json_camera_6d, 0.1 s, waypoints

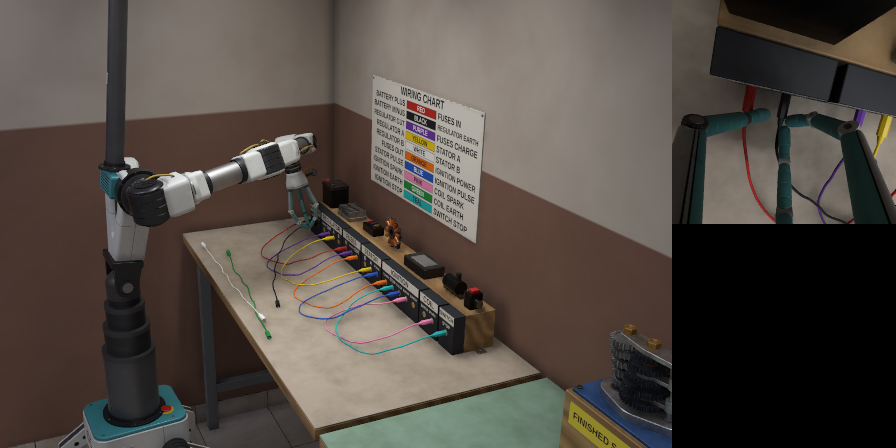R -99 3 2737, 23 92 32, 11 30 -95, 15, tips 0 -26 199, 7 4 199, -7 5 199. Base. Camera 997, 0 -94 -34
{"arm": {"position": [-0.099, 0.003, 2.737], "rotation": [0.966, -0.256, 0.025, 0.105, 0.303, -0.947], "gripper": 0.015, "thumb": [0.000, -0.026, 0.199], "index": [0.007, 0.004, 0.199], "middle": [-0.007, 0.005, 0.199]}, "base": [0.000, 0.000, 0.000]}

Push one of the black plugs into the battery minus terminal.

{"arm": {"position": [-0.109, -0.012, 2.728], "rotation": [0.966, -0.257, 0.027, 0.107, 0.303, -0.947], "gripper": 0.015, "thumb": [0.000, -0.026, 0.199], "index": [0.006, 0.003, 0.199], "middle": [-0.008, 0.004, 0.199]}, "base": [0.000, 0.000, 0.000]}
